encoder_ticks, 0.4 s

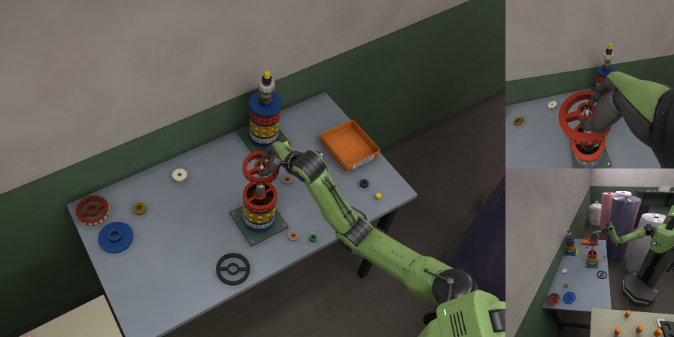R joints 57 26 93 -105 65, 659 -384 320, 52 18 -84, 34 -94 1, 19, tips 15 23 124, 15 69 125, 7 45 62, -10 43 56. Torso joints 564. Base. Camera 350 484 1590, 21 -54 -81, -92 -39 2
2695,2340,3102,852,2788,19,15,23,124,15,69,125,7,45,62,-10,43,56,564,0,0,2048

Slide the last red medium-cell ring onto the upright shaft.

2618,2343,3125,896,2827,3,18,45,118,18,48,119,7,45,62,-10,42,56,564,0,0,2048
